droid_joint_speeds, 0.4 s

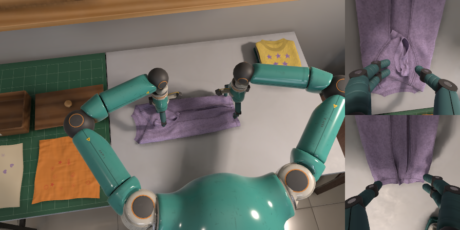R joints 128 74 -89 116 103 -82 68, 473 -179 56, 0 -1 -100, 100 0 0, 87, tips 0 -53 146, 12 51 147, -12 52 147. L joints 119 60 -77 104 -74 91 -109, 474 112 48, -16 0 -99, -99 -1 16, 52, tips 0 35 145, 12 -34 147, -12 -34 147. Torso joints 322. Base. Camera -27 165 1140, 41 -8 -91, -18 -98 0

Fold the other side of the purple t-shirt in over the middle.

[-0.02, -0.01, -0.01, 0.00, -0.02, 0.02, 0.00, 0.30, 0.000, 0.000, 0.000, 0.000, 0.000, 0.000, 0.000, 0.000, 0.000, -0.05, -0.01, -0.02, 0.01, -0.05, -0.04, 0.00, 0.59, 0.000, 0.000, 0.000, 0.000, 0.000, 0.000, 0.000, 0.000, 0.000, 0.000, 0.000, 0.000, 0.000]
